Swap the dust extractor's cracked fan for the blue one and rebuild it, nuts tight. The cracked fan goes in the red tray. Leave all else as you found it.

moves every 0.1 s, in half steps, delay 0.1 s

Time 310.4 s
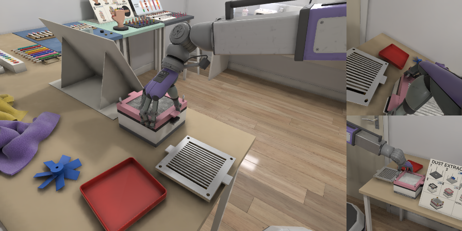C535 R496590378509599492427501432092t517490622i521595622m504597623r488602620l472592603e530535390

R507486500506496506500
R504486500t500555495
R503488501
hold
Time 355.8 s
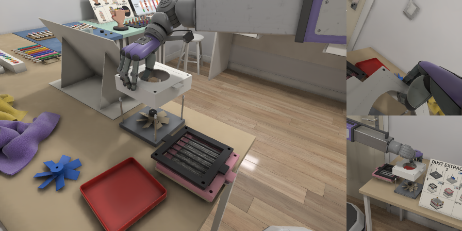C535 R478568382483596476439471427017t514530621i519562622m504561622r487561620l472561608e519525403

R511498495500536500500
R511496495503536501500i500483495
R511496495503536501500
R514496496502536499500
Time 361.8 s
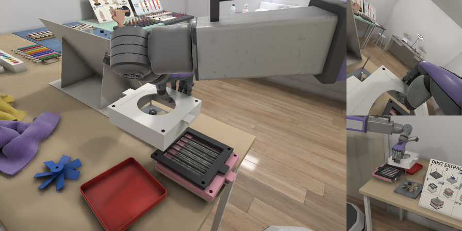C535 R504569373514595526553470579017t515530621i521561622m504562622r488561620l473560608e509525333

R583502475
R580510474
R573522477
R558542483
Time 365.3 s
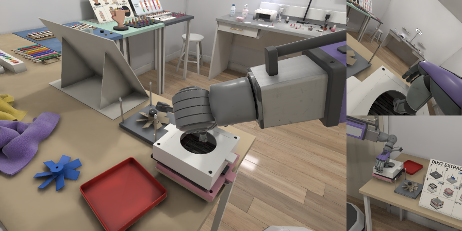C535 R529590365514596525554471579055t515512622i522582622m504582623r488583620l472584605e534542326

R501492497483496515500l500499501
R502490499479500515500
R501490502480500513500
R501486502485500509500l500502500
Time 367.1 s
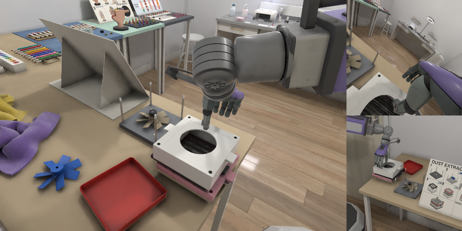C535 R528579364500600509554493584061t515509622i522586622m504585623r488580619l472584606e541526331

Rt500486499m502516499r503462463l508456469
Rr503479471l506472467
Rr501493486l504489478
Rr501499495l502498493
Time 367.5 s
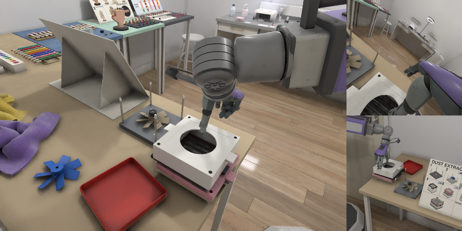C535 R528579364500600509554493584093t515491622i524603619m506604623r491533583l480535581e541526331

R501498502t500502500i500499500m500498500r500500498l502500496
R499490503t500506500i500495501m500494500
R493482507500502500500t500509500i500492502m500491500l501500498
R476478522498506501500t500511500i500491502m500489500
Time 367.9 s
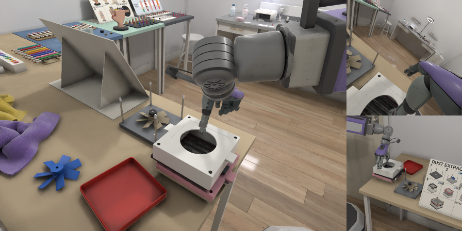C535 R528578364500600509554493584093t515493622i524601620m506603623r491532579l481533572e541525331

R454480540496512500500t500511500i500492502m500489500
R431488559496516500500t500511500i500491502m500489500
R413496572496520500500t500511500i500490501m500489500
R404502577496522500500t500508500i500489501m500489500
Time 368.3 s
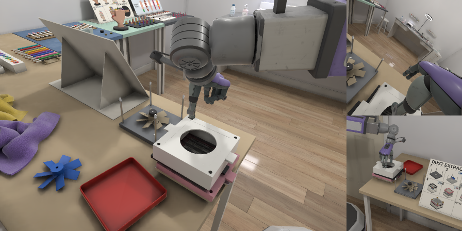C535 R516574373500600506562495578066t515507622i524589623m506588623r491532579l481532571e523522343

R404504577496522500500t500506500i500489500m500489500
R409506577495522503500t500505500i500494500m500495500
R416510573495520503500t500505500i500496500m500496500
R434528557497516502500t500499500i500499500m500499500
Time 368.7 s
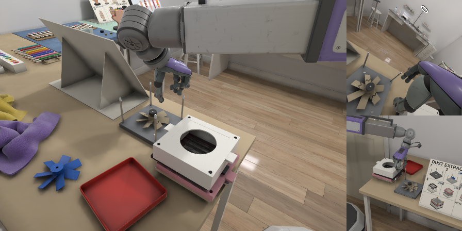C535 R498576387501600502573498568048t515515622i524578623m506577623r491532579l481532571e504523358

R455546537498510501500t500505499i500494500m500493499r500499498l501500498
R479554520499504503500t500497500i500499500m500499500r500500499l501500500
R495550508t500501500i500499500
R503536501501500502500t500502500i500499500m500501500
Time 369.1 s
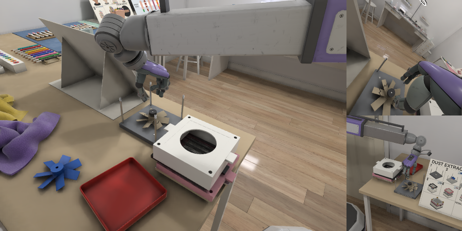C535 R487584396501600500578500562040t515518622i523574623m506572622r491531578l482532570e491530368

R502516499t501517497i499491499m500493498r500499497l501500498
R502506499t500501500i500501500m500501500r500499500l501500500
Rt499499500i500503500l500500501
Rr500500501
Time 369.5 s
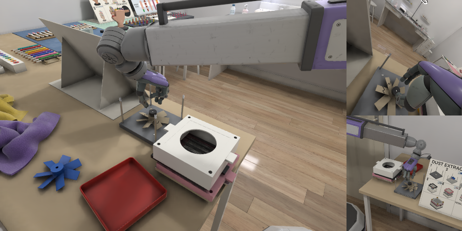C535 R487590396500600500578500562032t516524621i523572623m506572622r491531577l482532570e491535368

hold
hold
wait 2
R503508501
R503522501
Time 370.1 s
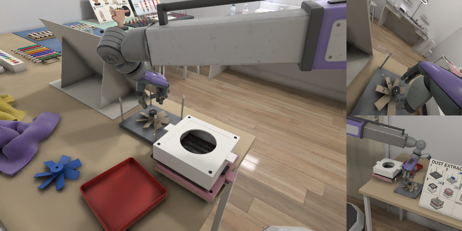C535 R487590396500600500578500562040t515521622i523575623m506575623r492531578l481532571e491535368

R503534501
R503536501
R503528501
R503514501
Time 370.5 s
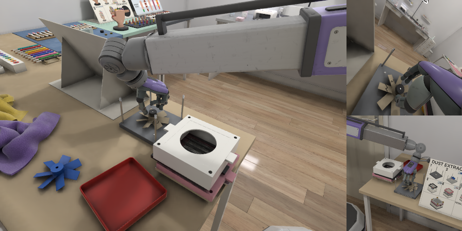C535 R487597396500600500578500562040t515521622i523575623m506575623r492531578l481532571e491541368

R502504499
hold
hold
R503498501
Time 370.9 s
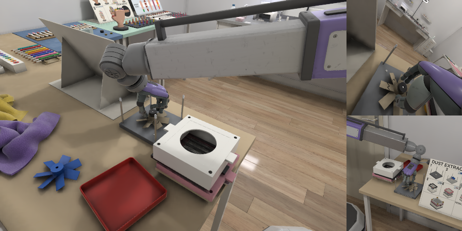C535 R487599396500600500578500562040t515521622i523575623m506575623r492531578l481532571e491543368

Rt500501500i500499500m500499500
Rt500505500i500496500m500496500
hold
Ri500496500m500496500
Rt500503500i500496500m500496500
Rt500503500i500496500m500496500
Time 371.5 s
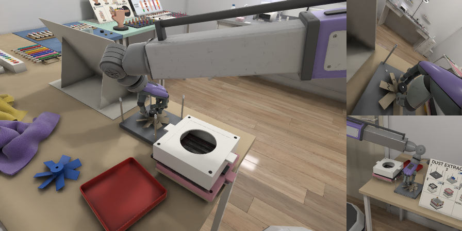C535 R487599396500600500578500562030t515526622i523570623m506570623r492531578l481532571e491543368

Ri500496500m500496500
Rt500503500i500495500m500496500
Rt500503500i500495500m500496500
Rt500503500i500495499m500496500
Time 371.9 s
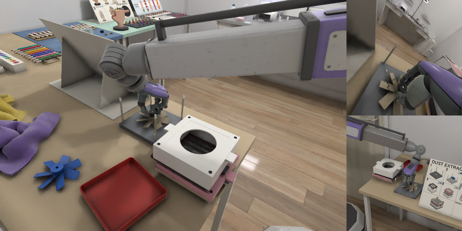C535 R487599396500600500578500562022t515528622i523565623m506566623r492531578l481532571e491543368

Rt500501500i500499500m500501500
Rt501509497i499495499m500496498r500500498l501500499
Rt502520493i499490498m499490496r500499496l502499496
Rt503527489i498485496m499486494
Rt503525489r500499496l502499496
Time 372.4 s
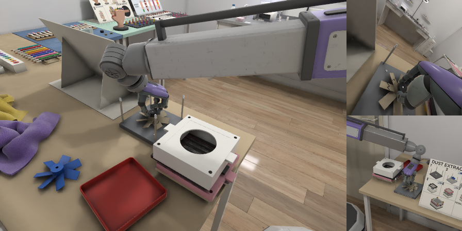C535 R487599396500600500578500562018t515531621i523563623m506564622r492531577l482532569e491543368

Rt503526489i498485496m500486495r500499496l502500496
R503498501500498500500r500499496l501499496
R503498501500484500500r500499496l501499496
R504498500500470500500i497486496r500499496l501499496
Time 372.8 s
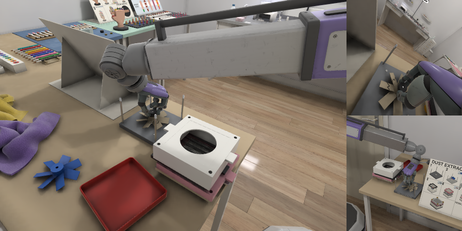C535 R487599396500600500578500562016t516531621i524562623m506563623r492530573l484531564e491543368

R504498500500464500500m499487494r500499496
R504498500500462500500t500527488r500499496
R504498500500462500500r500499496l500501499
R504498500500462500500
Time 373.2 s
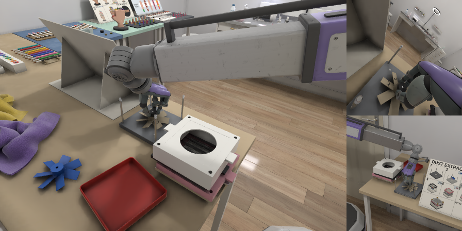C535 R487599396501600500561500579016t519531622i524563623m505562622r492528569l484530560e496543364

R503498501501462502500t495526488i498484495m500490495r500500496l500501499
R503498501499462503500
R503498501498462501500
R503496501500462500500t491525489m501491496r500501498l500500499
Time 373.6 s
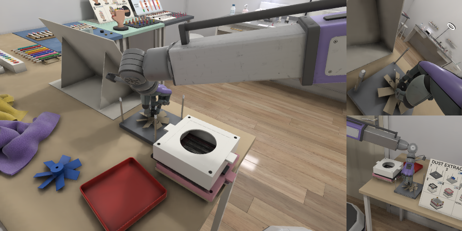C535 R487599396500600500537500593015t523532621i524564623m505560621r492528566l483531558e504542361

R503496501501460502500t489525489i497482495r500501498
R504496502501460502500
R504496502500462500500t488524489i497483495r499500498
R504498502500464500500
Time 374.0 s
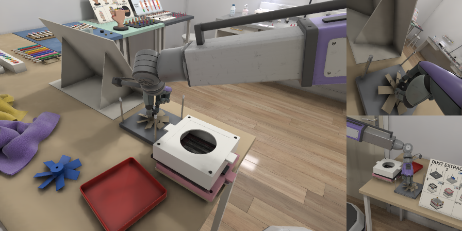C535 R487599396500600500510500599015t523532621i524564623m505560622r492529564l483531556e511542360

R501498502501476502500
Rt492525488m501493497
hold
hold
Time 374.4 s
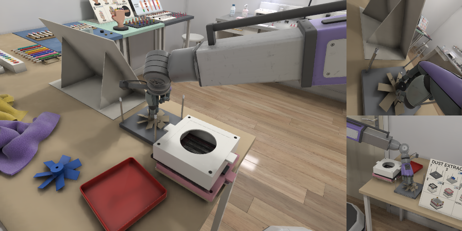C535 R488599396500600501493500600015t519532621i525564623m505559621r492529564l483531556e516542360

R501498502498482501500
R499498503498468501500
R501498502500462500500
R502498503500462500500
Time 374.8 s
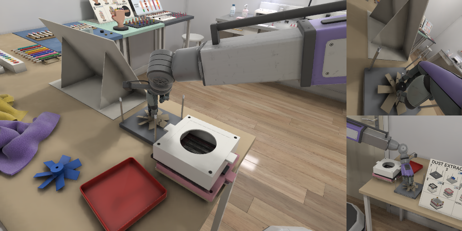C535 R487599396500600500482500598015t514532621i526563623m506561622r492529564l483531556e519542361

R505496504500462500500t502523490i495485495m499489495
R507496503500464500500
R507496503498478501500t507523490i496487496m499488495
R507496503498492501500t508523490i497485496
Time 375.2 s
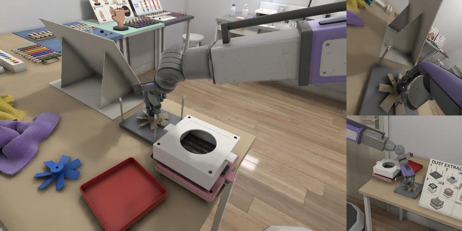C535 R487599396500600501456500590014t507533620i524561623m506563622r492529564l483531556e525542364

hold
hold
R505498501500462500500t508525490
R504498500499422498500
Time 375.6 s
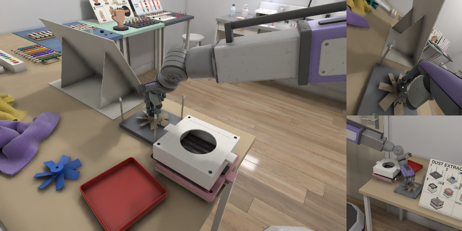C535 R487599396500600500452500588015t509532621i525561623m507562622r492529564l483531556e526542364

R505498501497408499500
R506498501498410501500
R505498501498408501500t508525489i496484495
R504498500498406501500
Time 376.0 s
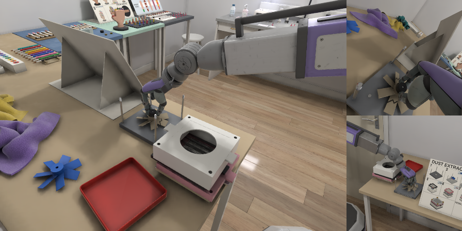C535 R487599397501600500411501545015t510532621i525562623m507562622r492529564l483531556e534541375

R503498501498400501500
R502498499497396502500
R502498499496390500500t507525489i497481494
R502498499497388499500
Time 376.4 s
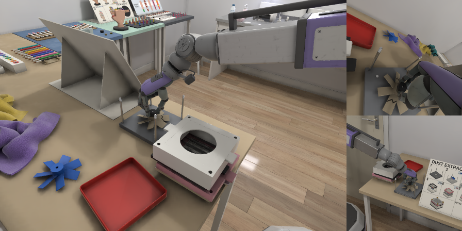C535 R487599397500600501403500475016t513532621i523564623m506562622r492529564l483531556e533542393

R503498498497388499500
R503498498497390499500
R503498498499388498500
R503498498499390498500
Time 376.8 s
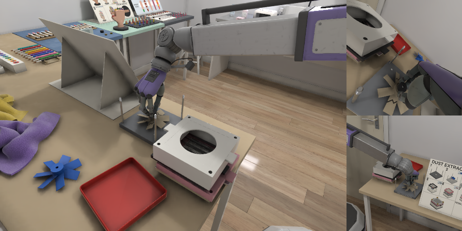C535 R487599397499600501452500412016t513532621i523563623m506561622r492529564l483531556e517542408

R503496501499396498500t508526488m500490496
R503496501499436498500
R503498501499478498500
hold
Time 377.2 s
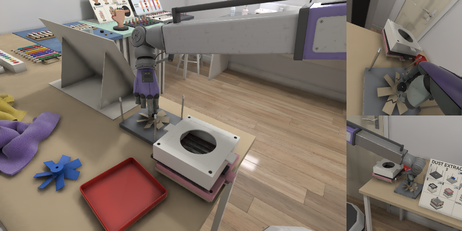C535 R487599396499600500518500402016t514531621i523563623m507561622r492529564l483531556e499543409

hold
R504496500502504499500t504514495i499491498m500495498r500500499
R504494500500516500500t499500500i500499500m499500500r500500501
R505496501500552500500t500499500i500501500m500501500r499500500
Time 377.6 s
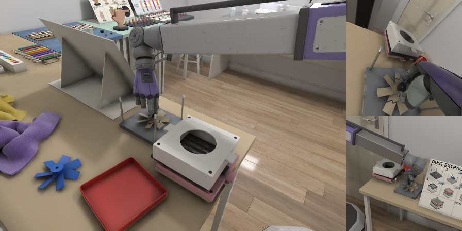C535 R487599396500600500519500402016t514531621i523563623m507561622r492529564l483531556e498543409

R505496501500590500500m500501500r500500499
R503496501500610500500t502500500i500501500r500500499
R503496501501612502500t502500500i500502500m500500499
R500498500501612502500t501496499i500505500m500503499r500500501l500500501
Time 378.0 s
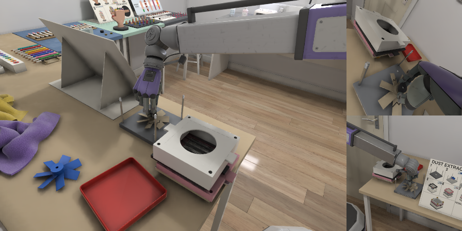C535 R487599396501600500466501406021t513529622i523565623m507565623r492528564l483531556e512542409

R501498502499614503500t501494500i500506500m500506500r500501505l500501505
R503496501500616504500t501496500m500506500r500501505l500499507
R503496501502614503500i500502500l500501507
R502496499501608502500m500501500r499502508l500500507
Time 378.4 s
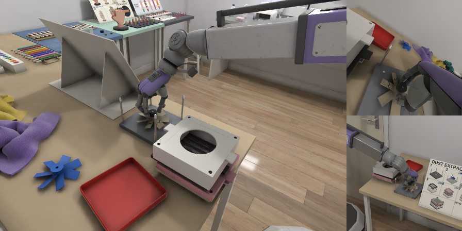C535 R487599396501600500405501469032t515524622i524571623m507570622r492529569l482530561e533541392

R502496499502604503500l500502508
R502494499504600502500r499501506
R500494500502594503500t500501500r500501503l500501502
R497496499502592503500l500501502
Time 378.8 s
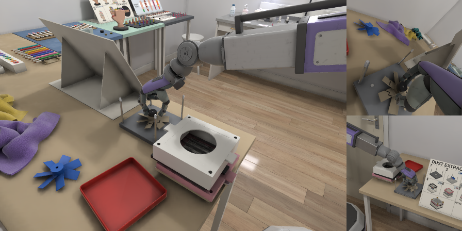C535 R488599396502600499406502533032t515524622i524571623m507571622r491531577l482532569e535541379

R499496498504596502500
R498494501504602502500
R498494501503606501500
R498496501503610501500
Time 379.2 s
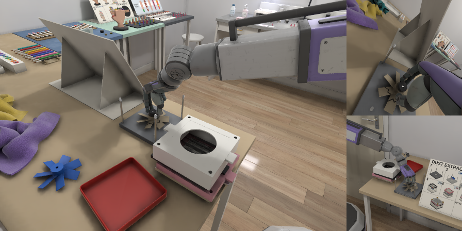C535 R487599396501600499449501586032t515525622i524571623m507571622r491532578l482532570e527541365

R500496500503612501500
R500496500503612501500
R498498501500612500500
R498500501500612500500
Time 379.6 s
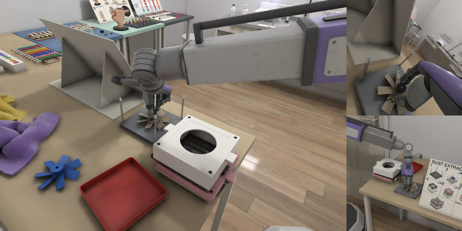C535 R487598396500600500536500593032t515525622i524571623m507571622r491532578l482532570e501542363

R500500500500612500500
R500500500500602500500
R501498502499564498500
R501498502
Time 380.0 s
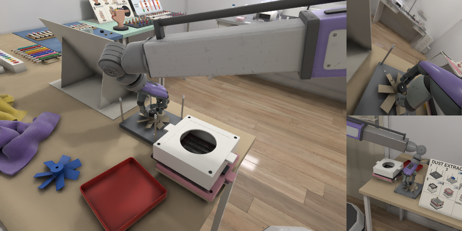C535 R487599396500600500587500549031t515525622i524571623m507571622r491532578l482532570e488543371

R501498502500504500500
hold
Rt500501500i500497500m500499500
R503498501t500504500i500494500m500496500
